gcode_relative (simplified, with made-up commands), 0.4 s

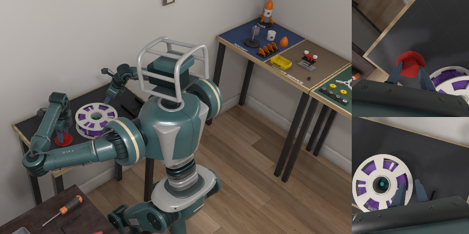R 481 -21 93, 37 22 -91, 53 -85 1, 25. L 416 265 66, 0 0 -100, 56 -83 0, 42. Base. Camera -834 881 1393, 52 -55 -66, -68 -73 8

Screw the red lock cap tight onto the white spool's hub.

T1 G91 G1 X-29.6 Y-20.6 Z1.6 A6.2 B-6.0 C12.0 S39.9
T2 G91 G1 X11.5 Y-71.7 Z29.4 A0.1 B0.0 C15.7 S29.7
